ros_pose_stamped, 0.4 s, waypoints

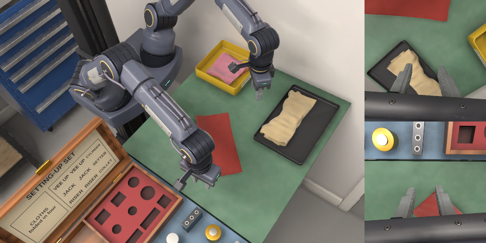R 609 -257 146, 0 0 -100, -100 -9 0, 34. L 576 102 194, 0 0 -100, -71 70 0, 43. Camera 889 -548 1091, -41 38 -83, 78 62 -10
right_pose: {position: {x: 0.6092, y: -0.2570, z: 0.1461}, orientation: {x: -0.740, y: 0.673, z: -0.002, w: 0.000}}
right_gripper: {position: 0.0339}
left_pose: {position: {x: 0.5759, y: 0.1022, z: 0.1944}, orientation: {x: 0.385, y: -0.923, z: 0.000, w: 0.002}}
left_gripper: {position: 0.0434}

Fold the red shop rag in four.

right_pose: {position: {x: 0.6101, y: -0.2072, z: 0.1196}, orientation: {x: -0.619, y: 0.785, z: -0.001, w: -0.002}}
right_gripper: {position: 0.0379}
left_pose: {position: {x: 0.6014, y: 0.1589, z: 0.2200}, orientation: {x: 0.385, y: -0.923, z: -0.001, w: 0.001}}
